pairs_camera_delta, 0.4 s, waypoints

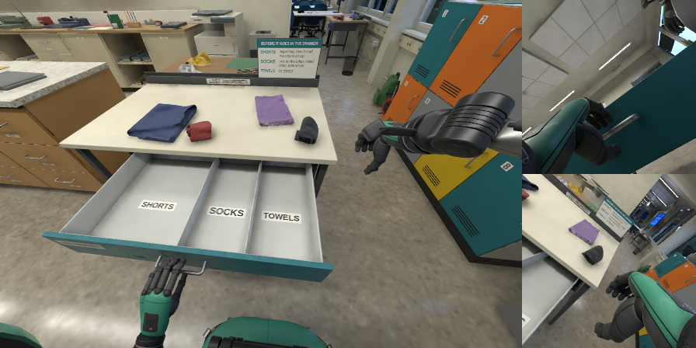R 265 -40 444, 3 56 83, 6 -83 55, 56, tips 15 11 125, 21 82 125, 4 82 125, -12 83 122, -28 84 109. L -223 272 492, 11 -44 89, -2 90 44, 40, tips 15 -19 125, 20 -74 125, 4 -74 125, -12 -75 122, -27 -77 110. Base. Head 6 36. Camera 1232, -2 -68 -73

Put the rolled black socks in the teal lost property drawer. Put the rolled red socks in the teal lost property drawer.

R: position x=+0 y=+0 z=+0 rotation rx=+0.1 ry=-0.6 rz=-0.7 grip=+34 thumb thumb_x=+0 thumb_y=-19 thumb_z=+0 index index_x=+0 index_y=+17 index_z=+0 middle middle_x=+0 middle_y=+19 middle_z=+0 ring ring_x=+0 ring_y=+17 ring_z=-1 little little_x=+1 little_y=+15 little_z=-5 | L: position x=-3 y=+16 z=-28 rotation rx=-0.4 ry=-0.6 rz=-0.6 grip=+1 thumb thumb_x=+0 thumb_y=+0 thumb_z=+0 index index_x=+0 index_y=+0 index_z=+0 middle middle_x=+0 middle_y=+0 middle_z=+0 ring ring_x=+0 ring_y=+0 ring_z=+0 little little_x=+0 little_y=+0 little_z=+0 | base forward=+0 left=+0 turn_left=+0.0 | head pan=-0.1 tilt=+0.0
